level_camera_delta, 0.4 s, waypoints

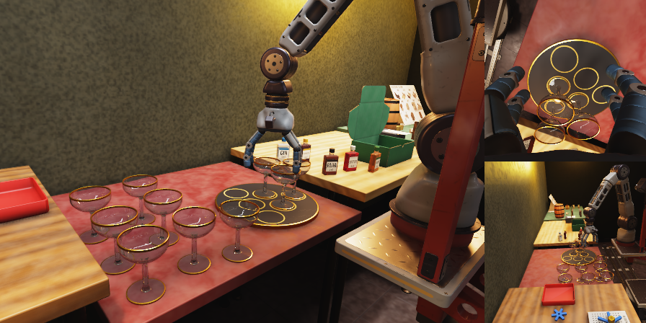R 91 238 797, 1 100 0, -97 1 26, 110, tips 19 -63 147, 18 63 147, -18 63 147, -18 -63 147. Camera 412, 1 28 96, 100 -5 0

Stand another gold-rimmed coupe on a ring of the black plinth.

R422513352500549501501t500499500i500500500m500500500r500500500
